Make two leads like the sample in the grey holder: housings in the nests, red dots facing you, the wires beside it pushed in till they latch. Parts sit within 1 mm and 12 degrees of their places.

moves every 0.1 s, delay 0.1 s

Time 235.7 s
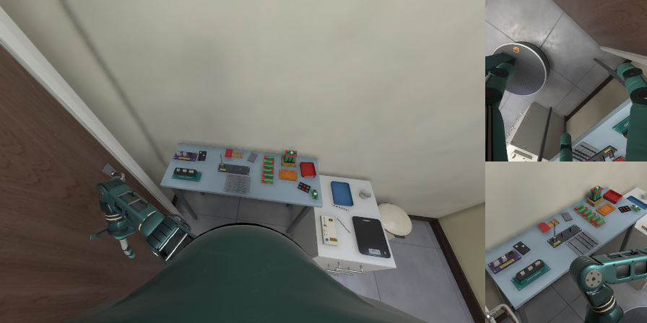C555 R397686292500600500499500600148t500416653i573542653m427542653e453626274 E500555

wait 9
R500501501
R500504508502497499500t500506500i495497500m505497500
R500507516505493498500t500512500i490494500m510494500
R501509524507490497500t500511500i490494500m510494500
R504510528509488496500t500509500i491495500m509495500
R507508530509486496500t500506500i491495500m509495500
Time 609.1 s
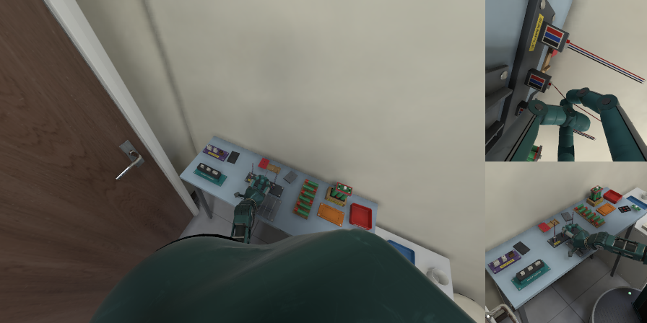C555 R526688354546510588513401504009t500522619i508505650m494504650e494648240 E465555

hold
R500500500
hold
hold
R499500502
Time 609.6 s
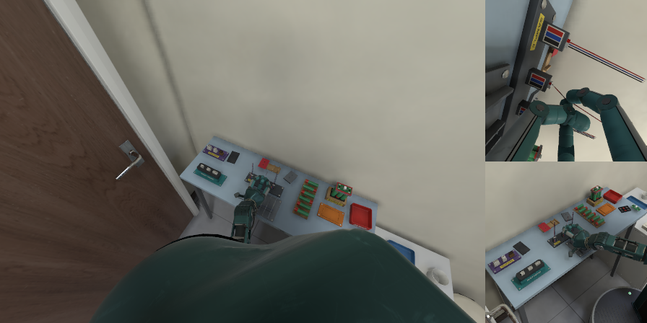C555 R526688354546510588513401504009t500522619i508505650m494504650e494648240 E465555

R499499503
R500499504
R500500503
hold
hold
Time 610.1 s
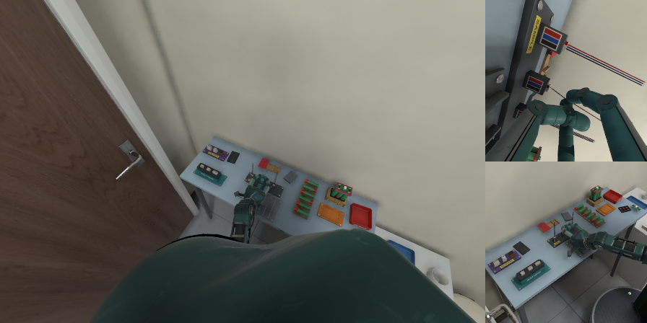C555 R526688355546510588513401504009t500522619i508505650m494504650e494648241 E465555

hold
R499500501
R498500503
hold
hold
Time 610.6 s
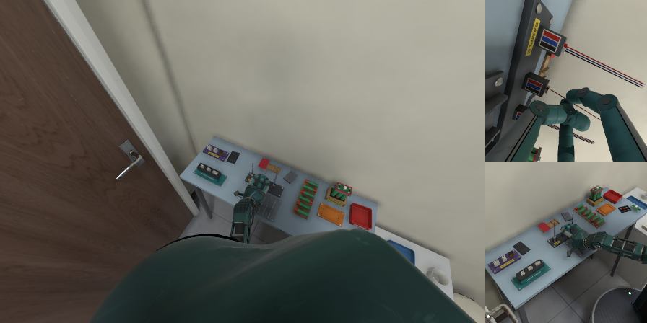C555 R526688356546510588513401504009t500522619i508505650m494504650e494648242 E465555

R500500500
hold
hold
R500500501
R500501502
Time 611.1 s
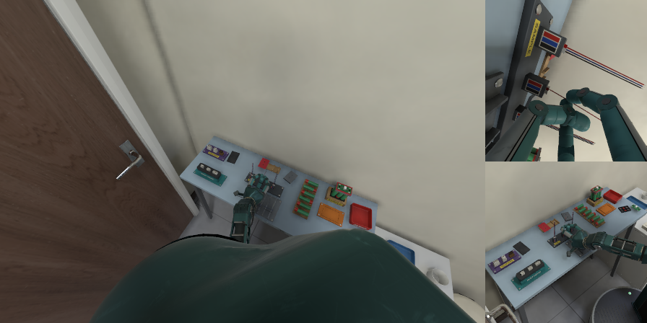C555 R526688356546510588513401504009t500522619i508505650m494504650e494648242 E465555

hold
R499501501
hold
R500501500
R500501500
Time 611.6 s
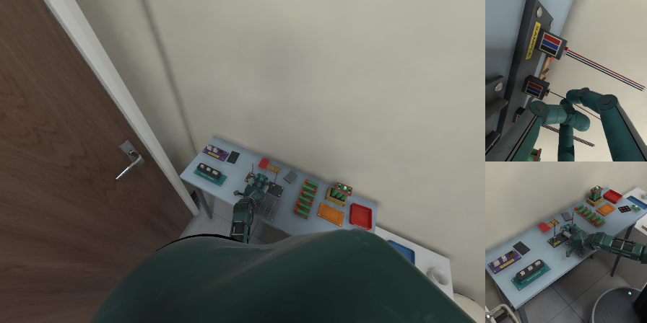C555 R526689356546510588513401504009t500522619i508505650m494504650e494648243 E465555

hold
hold
R500501500
R500502500
R500502499
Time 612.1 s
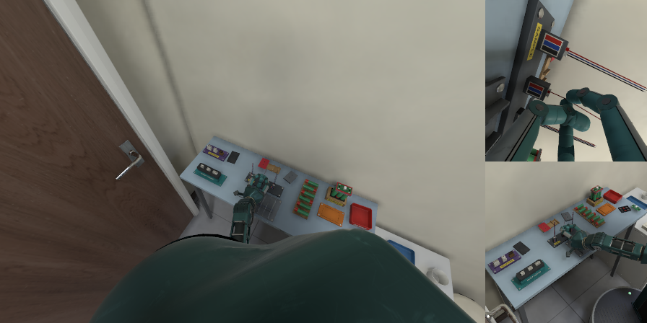C555 R526689357546510588513401504009t500522619i508505650m494504650e494648243 E465555

hold
R500501499
hold
hold
hold
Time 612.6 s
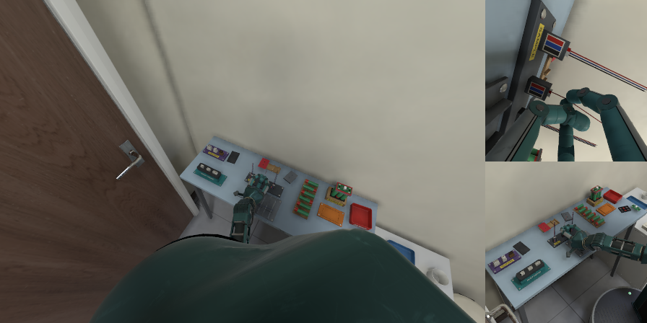C555 R526690356546510588513401504009t500522619i508505651m494504650e494648243 E465555

R500501500
R500501501
R500501501
R499501500
hold
hold
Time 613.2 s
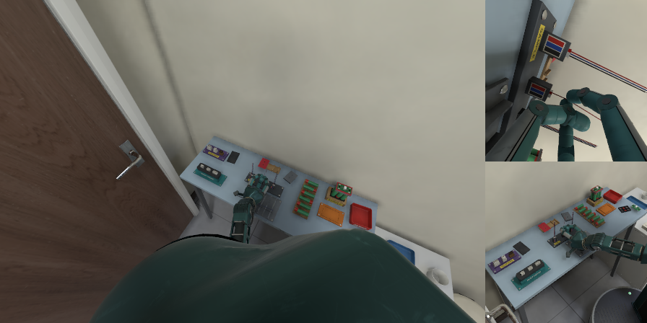C555 R525690356546510588513401504010t500522619i508505651m494504650e494648243 E465555

R501500500
hold
hold
hold
Rt500499500i502501500m498501500
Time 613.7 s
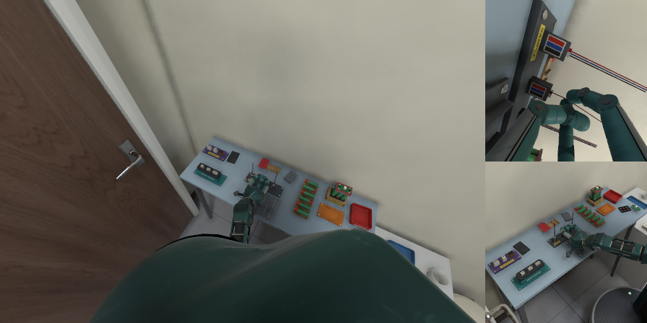C555 R526690356546510588513401504009t500522619i508505651m494504650e494648243 E465555

hold
Ri502501500m498501500
Rt500500499i502501500m497502501
Rm497502502
Rt500501498i500500501m498501501
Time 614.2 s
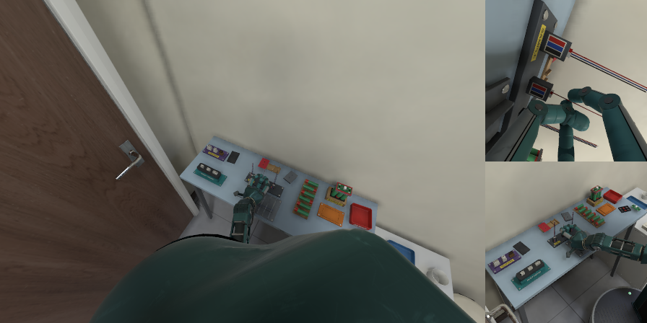C555 R526690356546510588513401504013t500521619i511506651m491505650e494648243 E465555

Ri498499501m500500501
Rt500501500i498499500
Ri499500501
Rt500500502m500500501
Rt500500502
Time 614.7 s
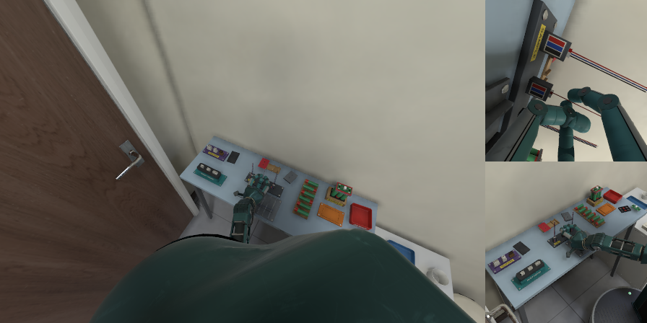C555 R526690356546510588513401504014t500523618i510506652m490506652e494648243 E465555

Rt500500503
R499500498
R495498490499501500500t500500499
R491496482499502502500t500500499
R492494483498505507500t500500499
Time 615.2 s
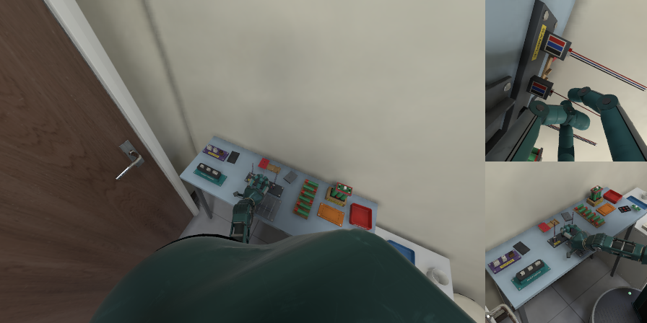C555 R524690353547511588514401505014t500523620i510506653m490506653e494648239 E465555

R494493487497508512500
R496494490496509514500
R498495492495509514500t500500501
R498497493495510514500t500500502
R498498494495510515500t500500503
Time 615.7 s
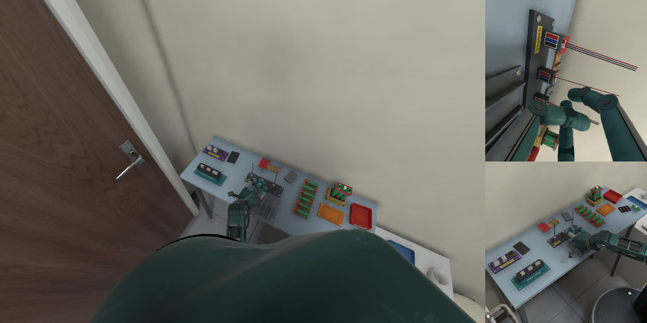C555 R522687347555528579537407508014t500523620i510506653m490506653e494648237 E465555

R499500494495510515500t500499503
R499501494495510514500
R499501495495509514500t500500499
R500502497495509514500
R500502496494510514500
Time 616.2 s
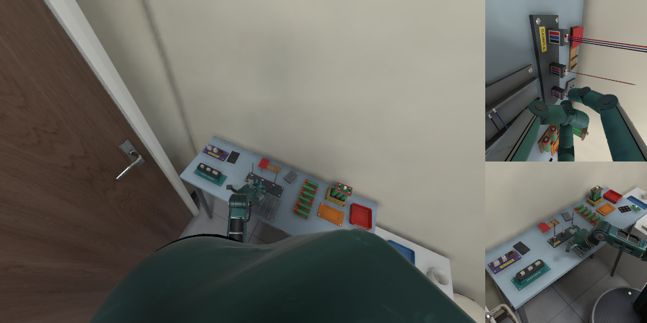C555 R521688343557548566559420507014t500522623i510506653m490506653e494648241 E465555

R499502496494510514500
R500502496495510514500t500500502
R500502495495510515500
R500501494494510515500
R500501495494510514500t500500499
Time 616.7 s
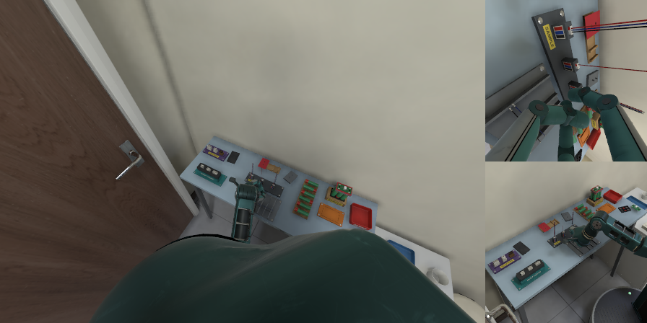C555 R521690340551572548581442501014t500522624i510506653m490506653e496648249 E465555

R500501495495510514500
R499501495495510514500
R499501495494509514500
R500500495494509514500t500500501
R501500494494510514500t500499502
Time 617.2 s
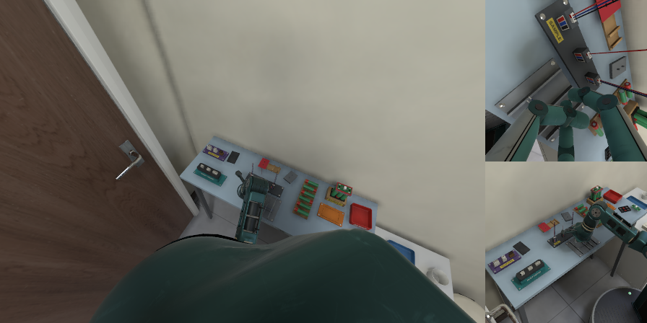C555 R520691337537588531593465490014t500523623i510506653m490506653e498647255 E465555

R500501494494510514500
R500501494494510514500t500500498
R500501494495510515500t500500498
R500502494495510515500
R500502494494509514500
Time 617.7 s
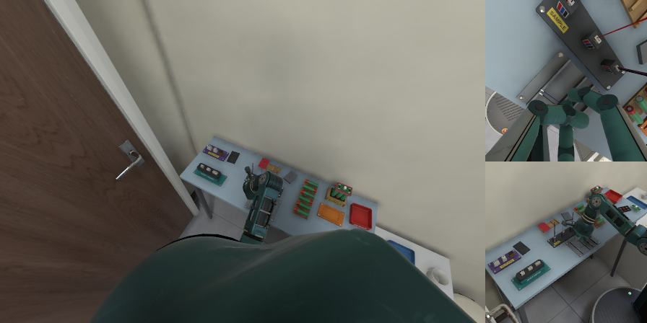C555 R520691333518597517596486476014t500522622i510506653m490506653e502646259 E465555

R500503494494509513500t500500502
R500505494495509512500
R500506495496507511500
R500506495497506509500t500500498
R500509497498504506500t500500498
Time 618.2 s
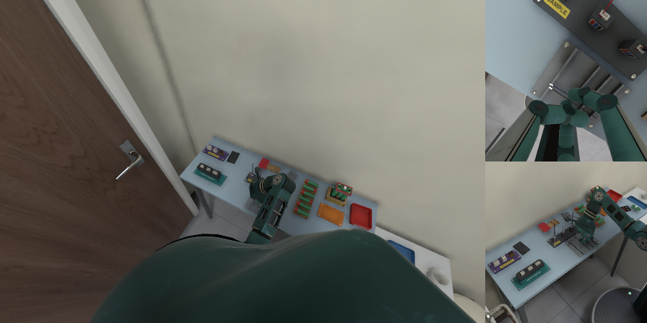C555 R519694330494600506591507460014t500522624i510506653m490506653e506644262 E465555

R500511498498502503500
R499507499
Rt500500502
R500500500
hold
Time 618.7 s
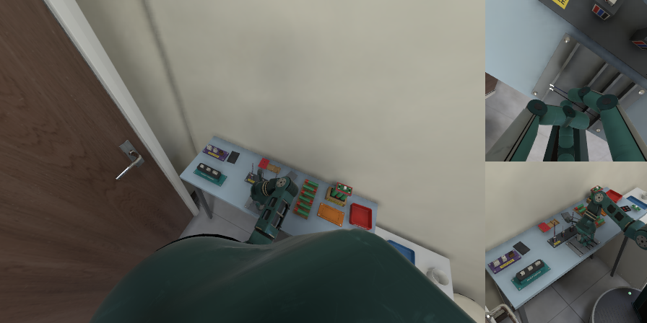C555 R519697329490599504590510457014t500522623i510506653m490506653e507644262 E465555

Rt500500498
R501501501t500500498
R501502503
R502503504t500500501
R502503503
R501503501501501500500t500500502
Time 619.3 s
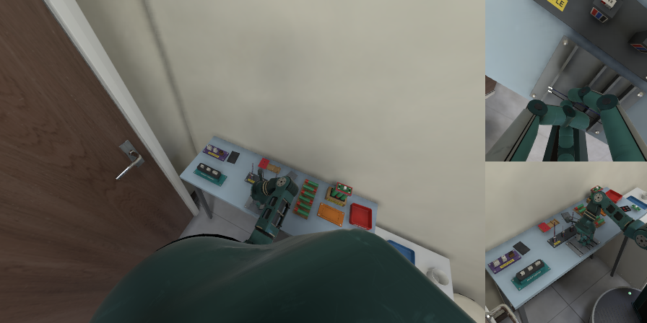C555 R519698330491599504590510457014t500522623i510506653m490506653e507644263 E465555

R500503500
R500503500500500500500t500500498
R500502500t500500498
R499501499
R498502498t500500501
